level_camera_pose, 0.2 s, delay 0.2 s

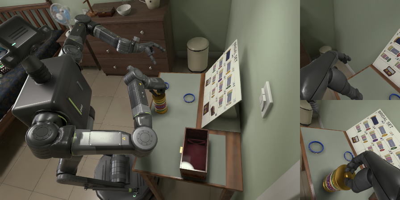R -95 766 681, 0 100 1, 89 0 46, 13, tips 13 31 124, 24 58 125, 7 60 125, -10 43 56, -22 42 51. L -78 712 928, 61 74 -29, -50 8 -86, 95, tips 15 8 124, 24 -101 126, 6 -102 125, -10 -40 66, -21 -39 60. Camera 915, -14 76 63, 98 18 0
R476692420500600501589500546013t500500500i500500500m500500500r500500500l500500500 L481678482561574471450508414095t500500500i500500500m500500500r500500500l500500500

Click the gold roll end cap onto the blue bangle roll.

R476691420500600501589500546000t504528489i498486494m499486493 L481678482561574471450508414094
